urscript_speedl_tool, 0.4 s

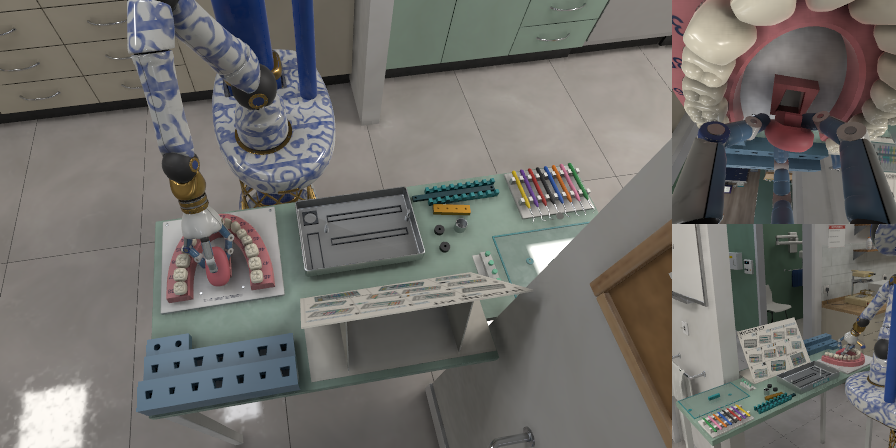R -283 969 447, 14 86 -49, 97 -22 -12, 34, tips 0 -26 146, 23 14 146, -19 7 143. Base. Camera 1030, 0 87 50, 100 0 0

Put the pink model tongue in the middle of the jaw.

speedl(in_tool([0.008, 0.005, 0.013, 0.03, 0.06, 0.00]), a=5)
rq_move(185)
set_thumb([0.000, -0.016, 0.003])
set_index([0.019, 0.012, 0.006])
set_middle([-0.016, 0.008, 0.005])
set_base([0.000, 0.000, 0.000])
